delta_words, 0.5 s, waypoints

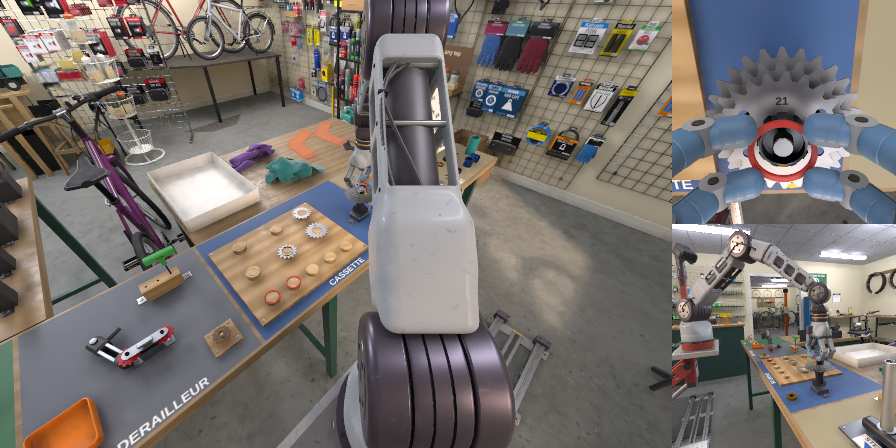R 90 508 760, 0 100 0, 72 0 69, 25, tips 19 -22 130, 18 19 130, -18 19 130, -18 -20 130. Base. Camera 631, 0 67 75, 100 0 0

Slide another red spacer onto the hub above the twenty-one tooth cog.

R down 4 tipaway 0 close 15t500501500i500497499m500497499r500504498
